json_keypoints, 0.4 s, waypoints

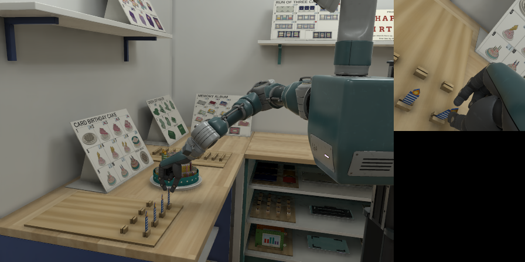R 471 -333 83, 6 -2 -100, 93 -36 7, 1, tips 15 36 125, 16 62 125, 7 44 74, -10 40 66, -21 39 60. Base. Camera 395 751 504, -1 -98 -20, -100 1 2
{"arm": {"points": [463.5, -330.8, 202.3, 461.1, -329.2, 81.9, 481.1, -336.8, 83.3], "thumb": [15.1, 36.1, 124.6], "index": [15.6, 61.5, 125.2], "middle": [6.6, 43.7, 73.9], "ring": [-10.0, 40.1, 66.4], "little": [-21.0, 38.7, 59.8]}, "base": [0.0, 0.0, 0.000]}

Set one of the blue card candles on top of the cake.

{"arm": {"points": [463.3, -330.8, 200.0, 461.8, -329.5, 79.6, 480.5, -336.6, 80.9], "thumb": [15.2, 42.8, 124.6], "index": [16.7, 55.3, 126.2], "middle": [6.6, 43.7, 73.8], "ring": [-10.1, 40.2, 66.3], "little": [-20.7, 38.6, 59.8]}, "base": [-0.1, -0.2, 0.000]}
